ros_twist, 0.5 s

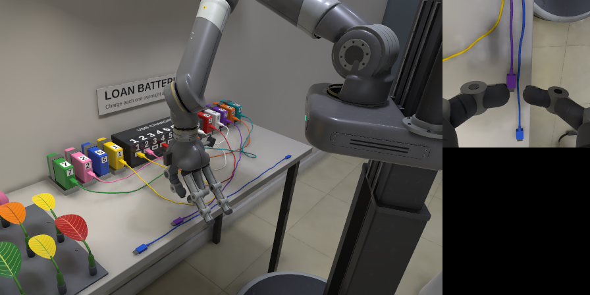R 432 138 72, -6 4 -100, -84 53 7, 14, tips 0 -20 157, 30 123 159, 0 18 160, -30 122 159. Base. Camera 223 848 608, 16 -88 -46, -97 -22 8

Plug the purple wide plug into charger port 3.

twist: {linear: {x: 0.020, y: -0.013, z: -0.081}, angular: {x: 0.00, y: 0.00, z: 0.15}}
gripper: {position: 0.022}
thumb: {thumb_x: 0.000, thumb_y: -0.010, thumb_z: 0.000}
index: {index_x: 0.000, index_y: 0.000, index_z: 0.000}
middle: {middle_x: 0.000, middle_y: 0.008, middle_z: 0.000}
ring: {ring_x: 0.000, ring_y: 0.000, ring_z: 0.000}
cmd_vel: {linear: {x: 0.000, y: 0.000}, angular: {z: 0.000}}
